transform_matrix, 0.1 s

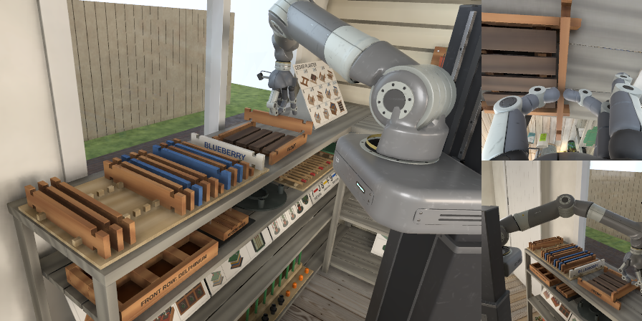R 174 -699 97, 0 0 -100, -59 -81 0, 5, tips 0 -16 158, 30 103 173, 0 13 161, -30 102 174. Base. Camera 434 618 448, -9 -92 -39, -100 7 6
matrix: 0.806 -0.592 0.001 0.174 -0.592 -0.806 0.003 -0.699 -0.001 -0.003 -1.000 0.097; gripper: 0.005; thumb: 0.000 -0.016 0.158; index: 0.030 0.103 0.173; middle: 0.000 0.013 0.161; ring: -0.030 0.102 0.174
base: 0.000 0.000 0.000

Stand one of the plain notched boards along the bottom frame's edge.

matrix: 0.806 -0.591 0.002 0.173 -0.591 -0.806 0.002 -0.699 0.000 -0.003 -1.000 0.093; gripper: 0.000; thumb: 0.000 -0.009 0.154; index: 0.030 0.109 0.169; middle: 0.000 0.002 0.155; ring: -0.030 0.108 0.170
